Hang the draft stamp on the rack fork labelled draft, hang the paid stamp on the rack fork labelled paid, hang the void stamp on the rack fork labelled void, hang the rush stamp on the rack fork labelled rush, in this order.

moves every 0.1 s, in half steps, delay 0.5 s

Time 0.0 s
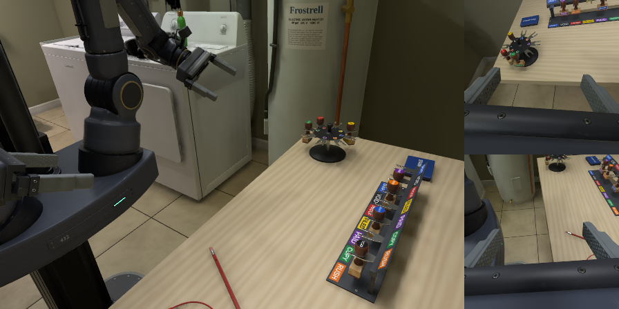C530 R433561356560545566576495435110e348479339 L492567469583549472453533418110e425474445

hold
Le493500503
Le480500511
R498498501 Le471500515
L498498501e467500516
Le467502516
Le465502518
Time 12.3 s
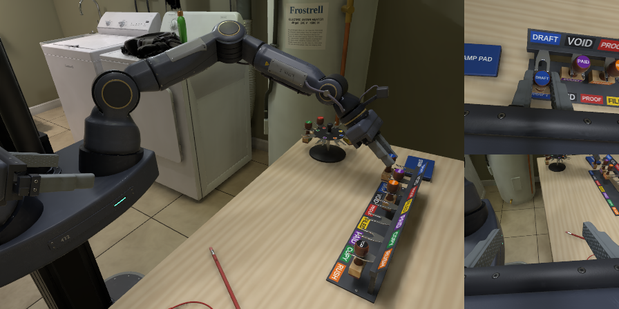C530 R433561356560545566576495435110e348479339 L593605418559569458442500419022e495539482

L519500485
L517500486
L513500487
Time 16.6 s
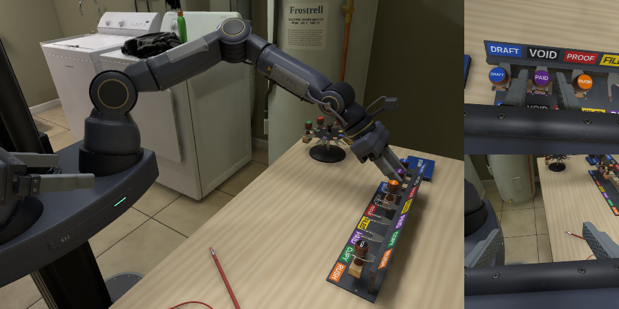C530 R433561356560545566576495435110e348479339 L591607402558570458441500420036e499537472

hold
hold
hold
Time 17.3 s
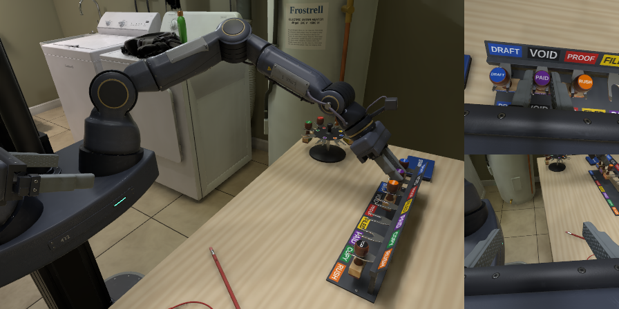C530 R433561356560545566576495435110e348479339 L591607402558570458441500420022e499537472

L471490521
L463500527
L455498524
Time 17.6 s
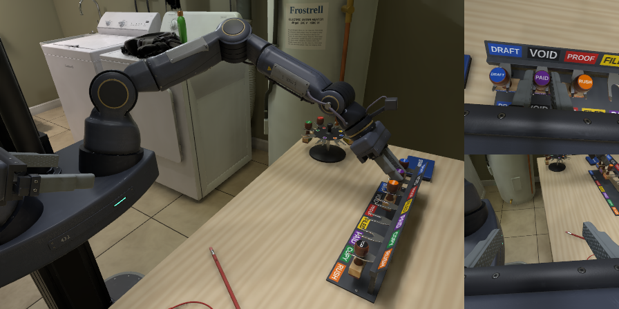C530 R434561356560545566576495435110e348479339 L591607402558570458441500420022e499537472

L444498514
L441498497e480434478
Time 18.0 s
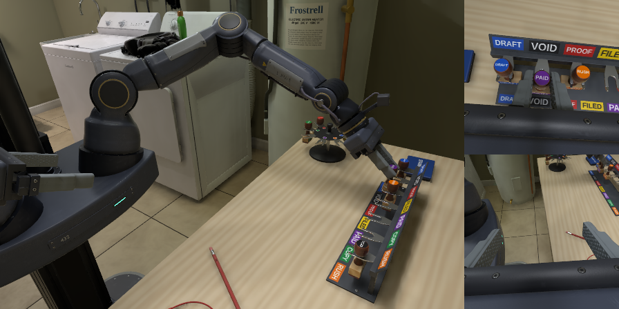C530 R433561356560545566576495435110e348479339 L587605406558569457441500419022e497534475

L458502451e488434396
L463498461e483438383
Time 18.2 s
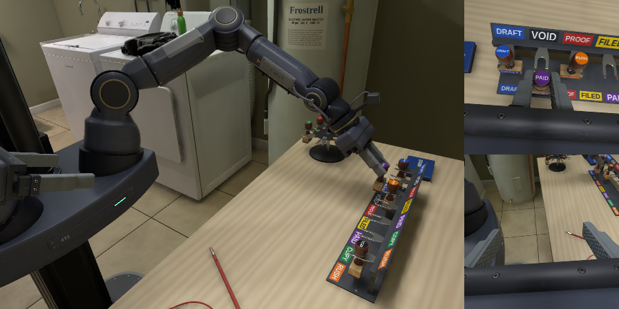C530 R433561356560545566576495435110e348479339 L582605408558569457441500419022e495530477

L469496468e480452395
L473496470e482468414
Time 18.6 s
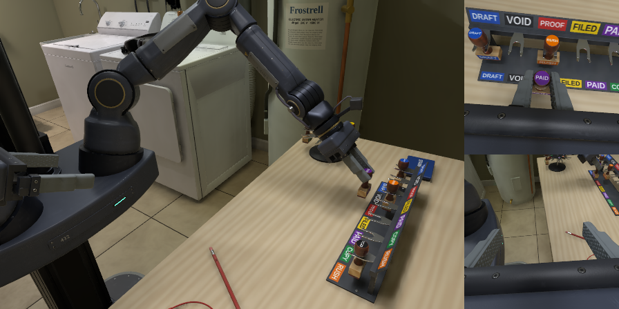C530 R433561356560545566576495435110e348479339 L571606401558569457440500420022e491516467

L450500435
L461498429
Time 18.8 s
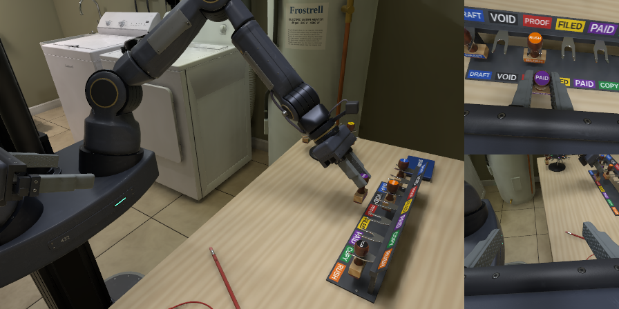C530 R433561356560545566576495435110e348479339 L568605397558569457440500420022e489509455

L482498433
L504498453
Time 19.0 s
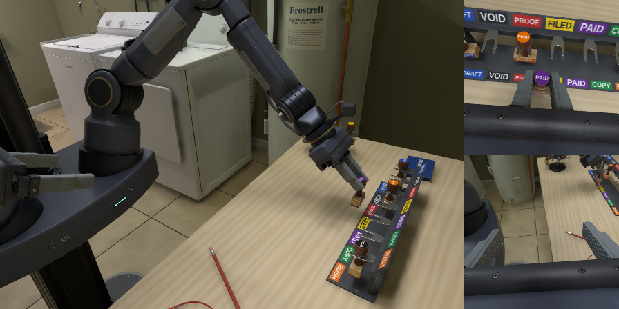C530 R433561356560545566576495435110e348479339 L565605394558569457440500420022e487505445

L516498472
L513498487
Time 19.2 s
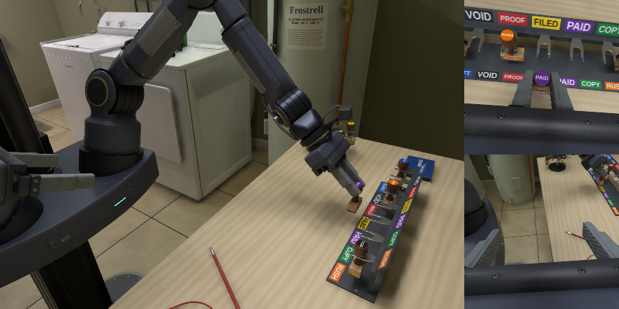C530 R433561356560545566576495435110e348479339 L561605388558569457440500420022e485503437

hold
L498498501
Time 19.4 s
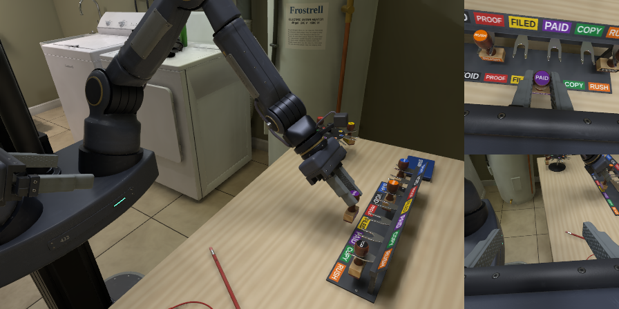C530 R433561356560545566576495435110e348479339 L558605380558569457441500420022e482501427

L498498501
hold
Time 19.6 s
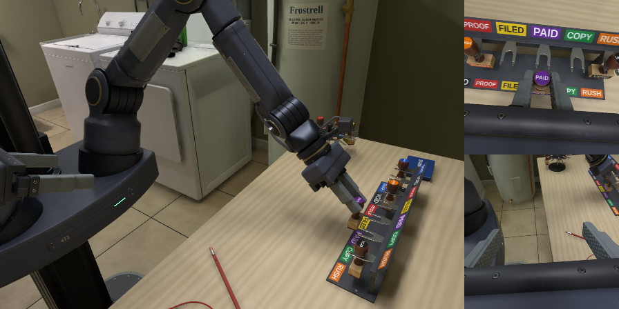C530 R433561356560545566576495435110e348479339 L559605376558569457441500420022e481502423

hold
hold
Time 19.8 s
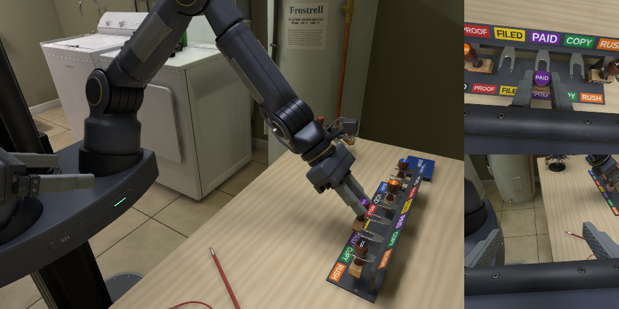C530 R433561356560545566576495435110e348479339 L560605375558569457441500420022e482503423

L500500503
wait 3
L503498495
L510498490
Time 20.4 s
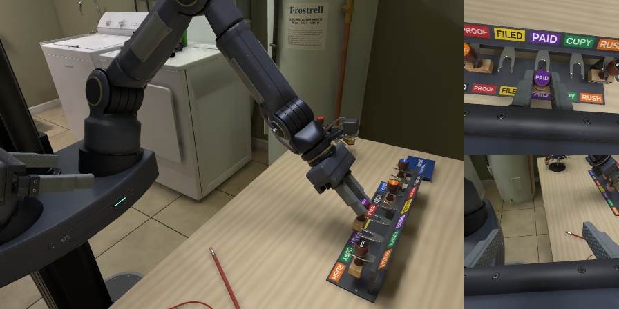C530 R433561356560545566576495435110e348479339 L560605375558569457441500420022e482504423

L516498485
L519500485
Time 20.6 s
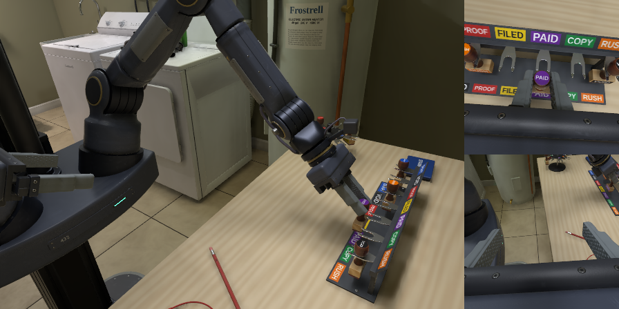C530 R433561356560545566576495435110e348479339 L560605375558569457441500420022e483504424

L519498485
L514498489
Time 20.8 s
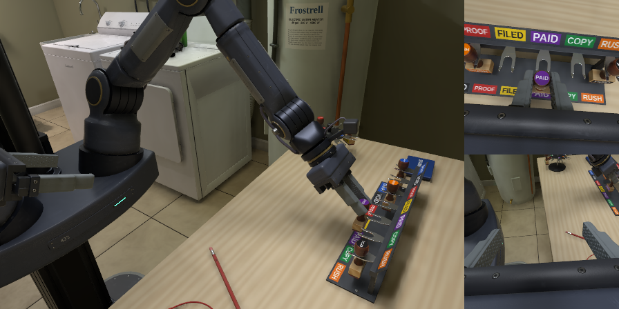C530 R433561356560545566576495435110e348479339 L560605375558569457441500420022e483504424

L508502494
L503506497
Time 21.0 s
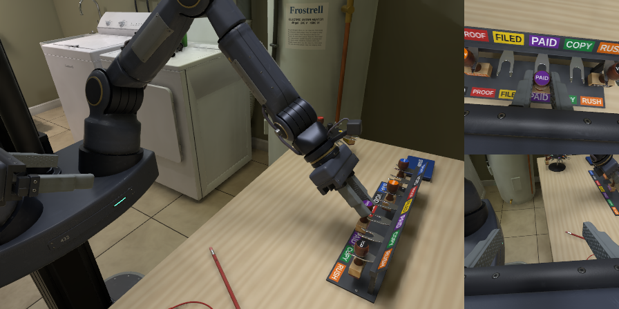C530 R433561356560545566576495435110e348479339 L562605373558569457441500420022e483505424

hold
L497500500
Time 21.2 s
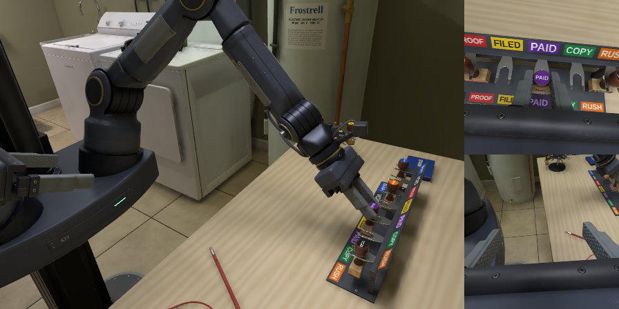C530 R433561356560545566576495435110e348479339 L564606371558570457441500420022e485506424

hold
hold
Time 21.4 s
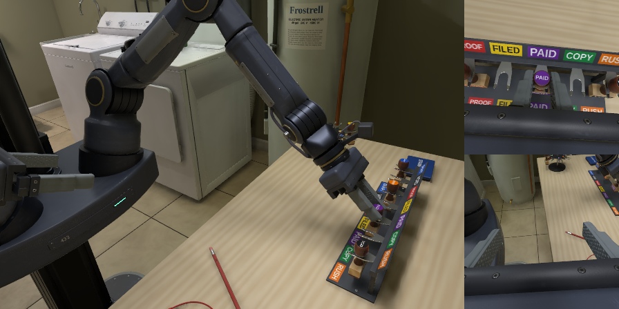C530 R433561356560545566576495435110e348479339 L566606370558569457441500420022e486507425

L497500500500500500514
hold
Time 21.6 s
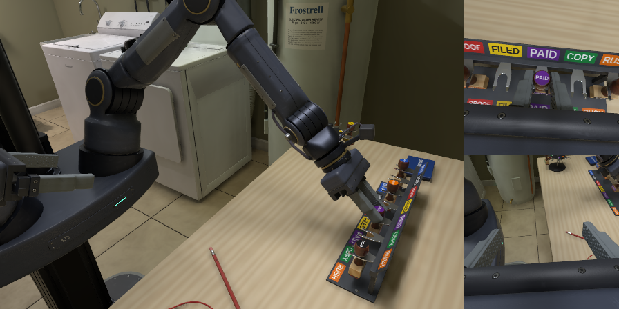C530 R433561356560545566576495435110e348479339 L566606370558569457441500420022e487508425

hold
hold
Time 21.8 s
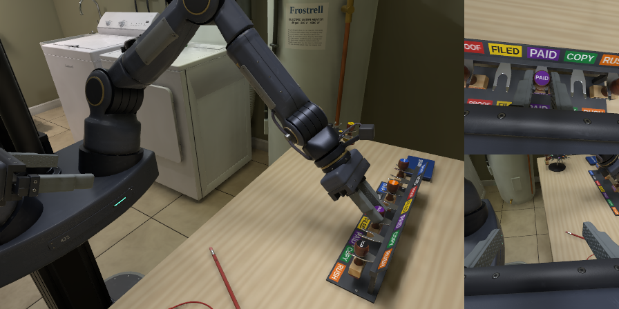C530 R433561356560545566576495435110e348479339 L566606370558569457441500420022e487508424

hold
hold
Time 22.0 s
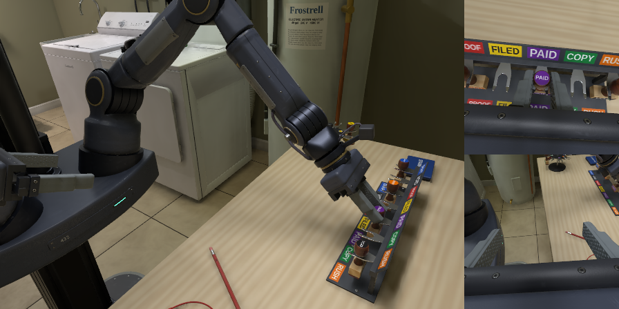C530 R433561356560545566576495435110e348479339 L566606370558569457441500420022e487508424

L495492504
L489486509
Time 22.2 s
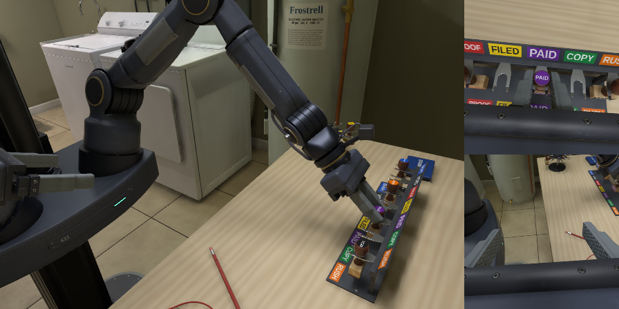C530 R433561356560545566576495435110e348479339 L566606370558569457441500420022e487508424

L480476516
L471464521
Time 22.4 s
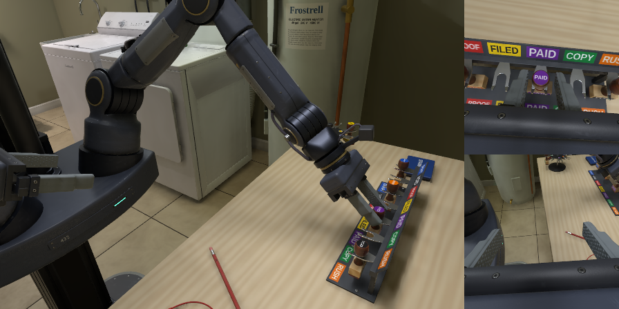C530 R433561356560545566576495435110e348479339 L566607370558569457441500420036e487508424

L460460514500502500500
L447462494500506500500
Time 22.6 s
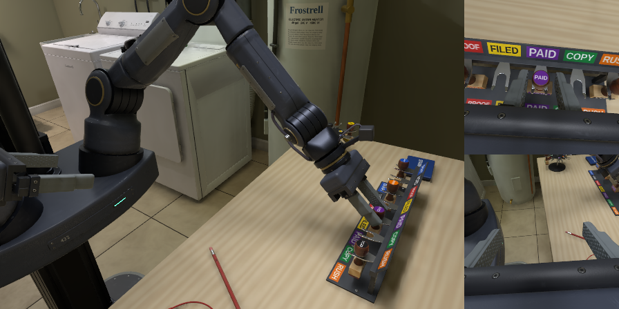C530 R433561356560545566576495435110e348479339 L566607370558569457441500420036e487508424

L441472468500510500500
L438486439501514502500
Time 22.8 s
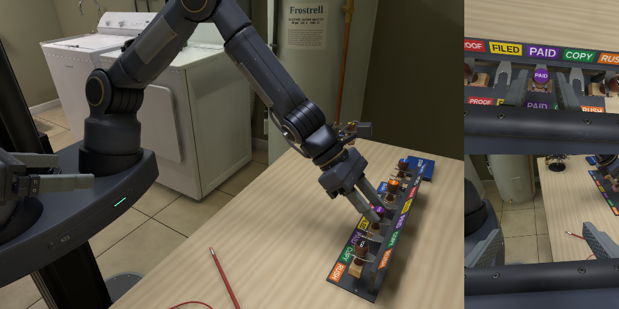C530 R433561356560545566576495435110e348479339 L564605371558569457441500420036e486507424

L443498430501516502500
L452502434500514500500
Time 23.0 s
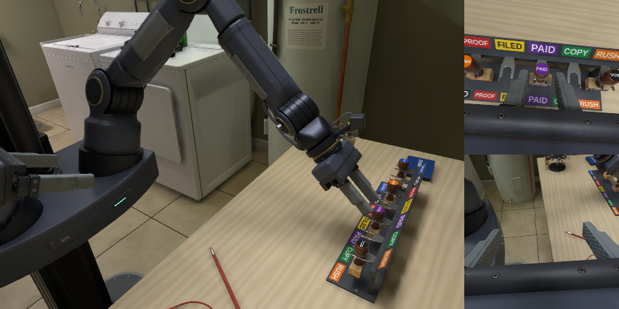C530 R433561356560545566576495435110e348479339 L561601373558569457441500420036e483503426

L466504448500512500500
L485510466500508500500
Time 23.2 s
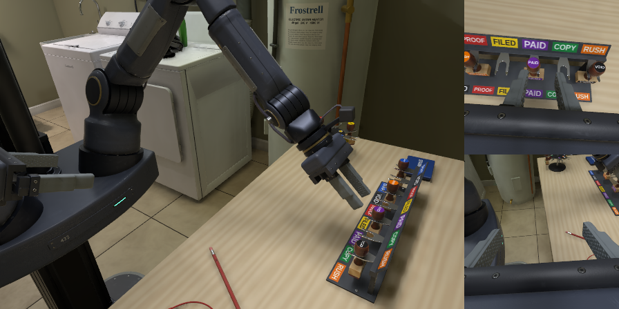C530 R433561356560545566576495435110e348479339 L555597372557569456438500421036e479499426

L499510483
L501504494500502500500
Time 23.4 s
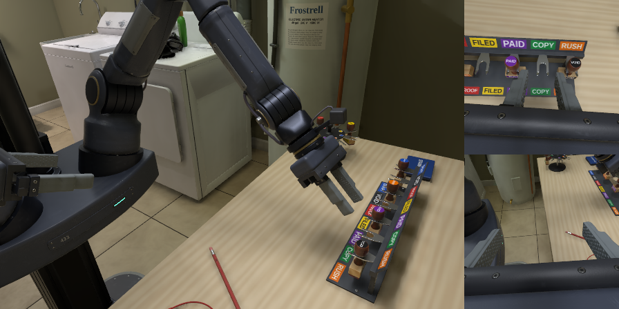C530 R433561356560545566576495435110e348479339 L549596364554570453434500425036e476497424

L500500500
hold
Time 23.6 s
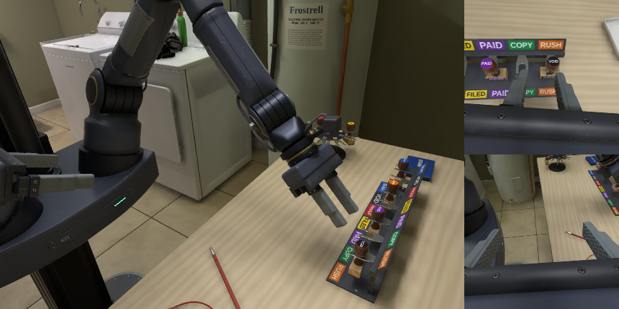C530 R433561356560545566576495435110e348479339 L544597358552570450430500428036e474497420

hold
L505506496
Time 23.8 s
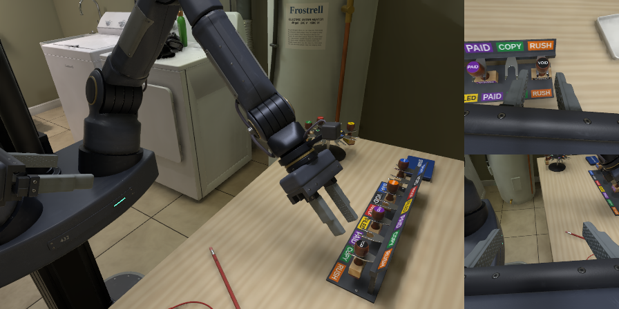C530 R433561356560545566576495435110e348479339 L544598355550570449429500430036e474498418

L511514488
L516526482
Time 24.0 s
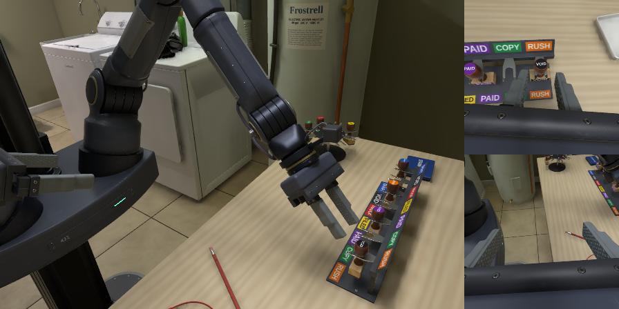C530 R433561356560545566576495435110e348479339 L544599354550570449428500430036e475499417

L521530478
L519528479
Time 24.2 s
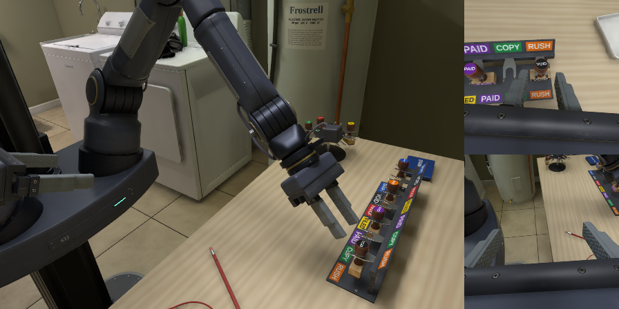C530 R433561356560545566576495435110e348479339 L544599354550570449428500430036e475499418

L514520486
L508510494
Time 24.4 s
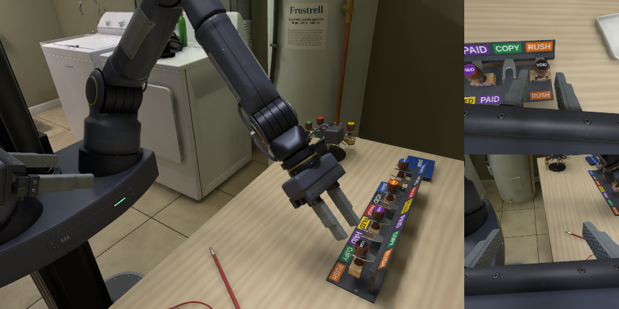C530 R433561356560545566576495435110e348479339 L545600353550570449428500430036e475499417

hold
hold
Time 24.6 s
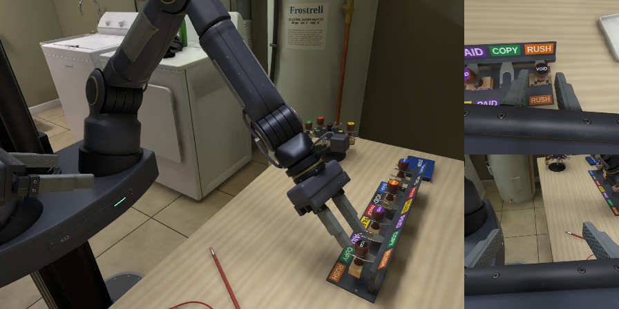C530 R433561356560545566576495435110e348479339 L547603351550570449428500430036e477502415

hold
L498498501500500500464
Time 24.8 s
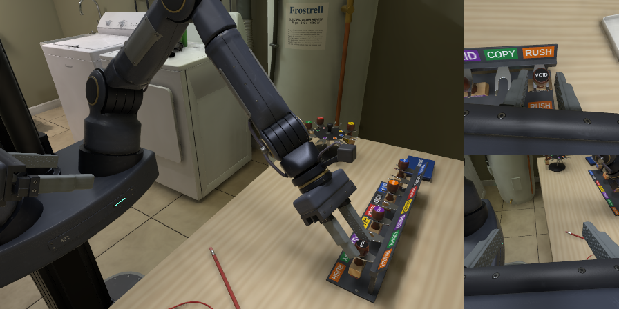C530 R433561356560545566576495435110e348479339 L549606349550570449428500430036e480505413

hold
L498498501
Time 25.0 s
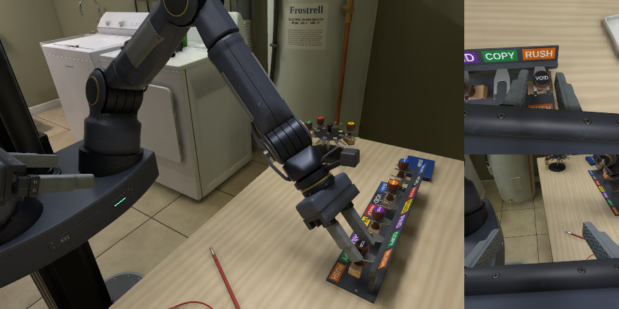C530 R433561356560545566576495435110e348479339 L550607348550570449428500430036e481507412

hold
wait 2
L497496503
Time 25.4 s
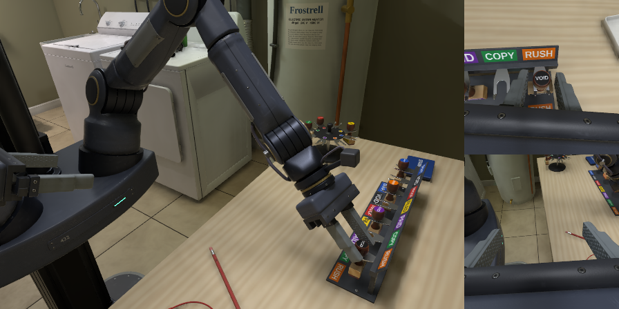C530 R433561356560545566576495435110e348479339 L550607348550570449428500430036e481507413

L497490503
L491488508
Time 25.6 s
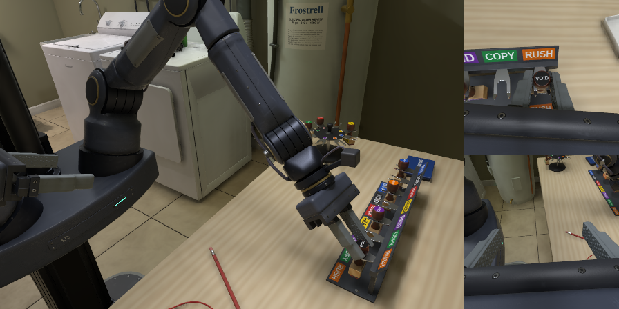C530 R433561356560545566576495435110e348479339 L550607348550570449428500430023e481507413

L480488514
L469492522
L463498527e477480493
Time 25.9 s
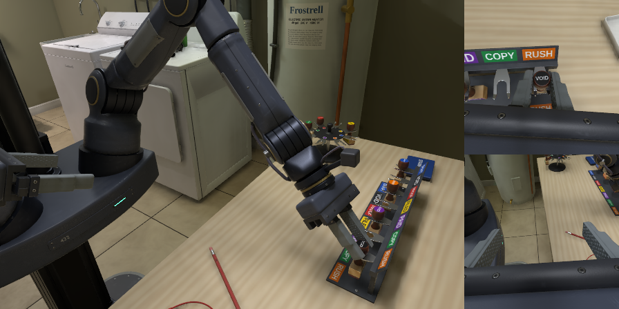C530 R433561356560545566576495435110e348479339 L550607348550570449428500430022e481507413

L466500540500500500500e478478502
L474498557
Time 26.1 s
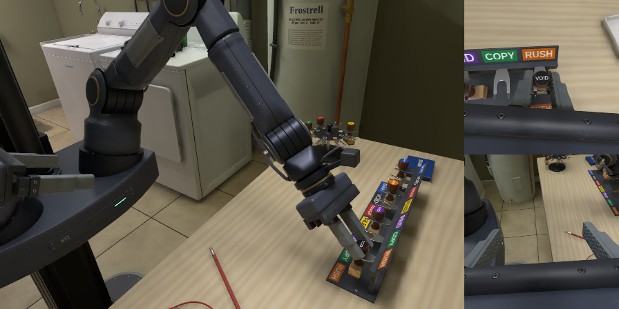C530 R433561356560545566576495435110e348479339 L550607348550570449429500430022e481507413

L498498571
L533500579
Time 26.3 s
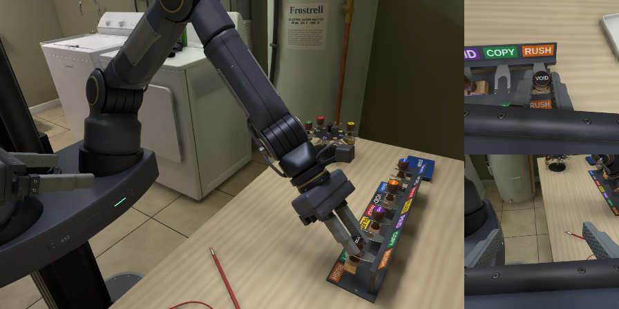C530 R433561356560545566576495435110e347479339 L547605350550570449428500430022e479505412

L556500586
L565500587
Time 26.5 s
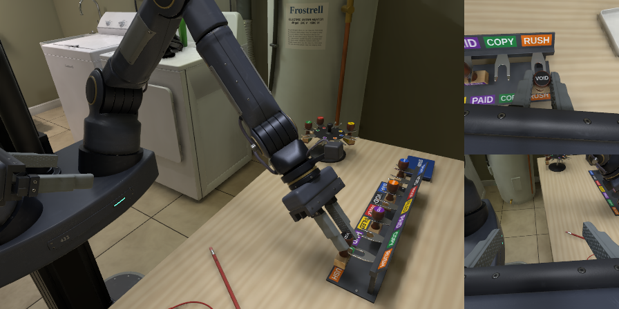C530 R433561356560545567576495435110e348479339 L543605353550570449428500430022e476503411

L563498588e546524612
L564496585e535524590
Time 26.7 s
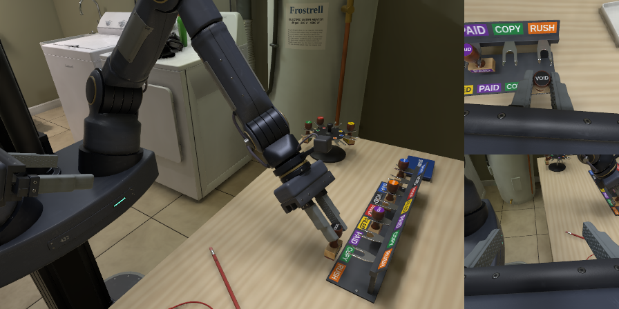C530 R433561356560545567576495435110e348479339 L541605359550570449428500430022e474500413

L564496585e520518550
L562500583
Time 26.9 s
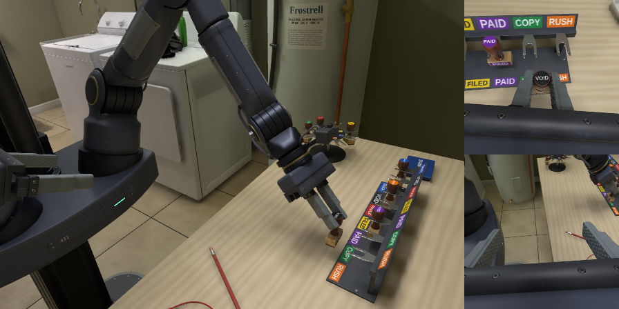C530 R433561356560545566576495435110e348479339 L546605368550570449428500430022e477500419

L559500583
L561498585
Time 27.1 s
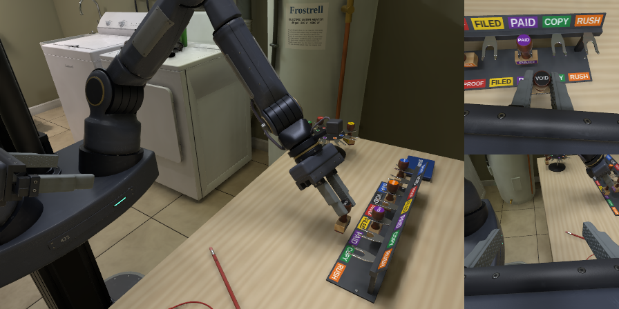C530 R433561356560545566576495435110e348479339 L553606377550570449428500430022e483501430

L565498574
L563498547
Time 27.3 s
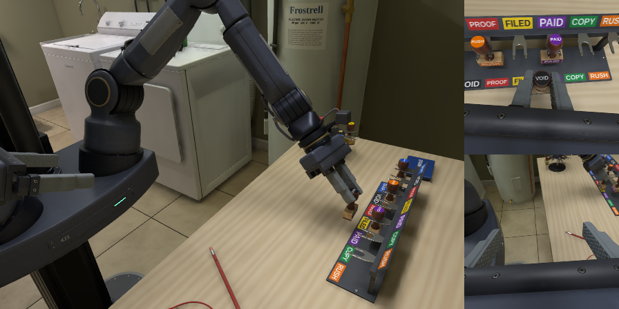C530 R433561356560545566576495435110e348479339 L560605386550570449428500430022e486504441

L555498520
L539498497
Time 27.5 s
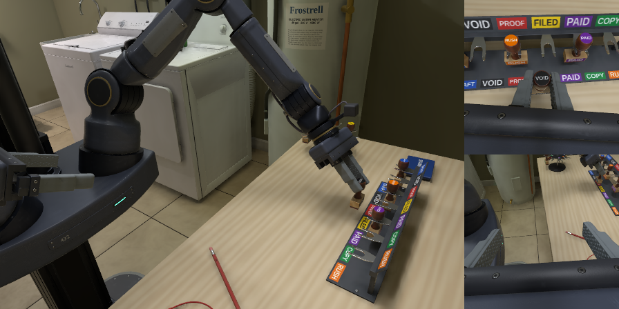C530 R433561356560545566576495435110e348479339 L566605395550570449428500430022e488505443

L520496486
L507496492
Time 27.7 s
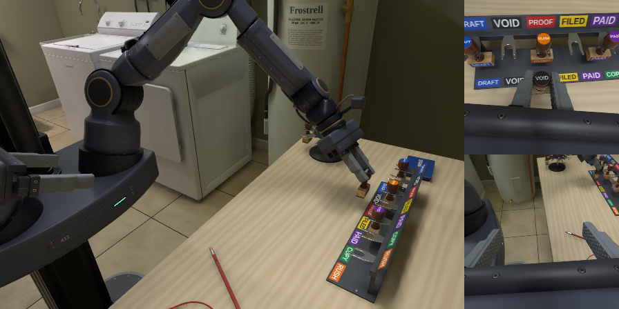C530 R433561356560545566576495435110e348479339 L573605404550570449428500430022e489508444

hold
hold
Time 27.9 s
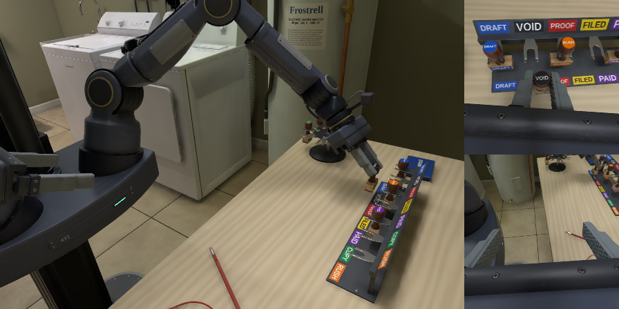C530 R433561356560545566576495435110e348479339 L580605408550570449428500430022e492511443

hold
L505498496
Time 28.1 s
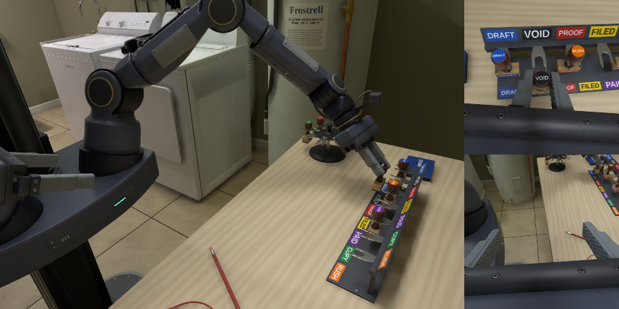C530 R433561356560545566576495435110e348479339 L584606407550570449428500430022e494514442

L512498490
L517500486
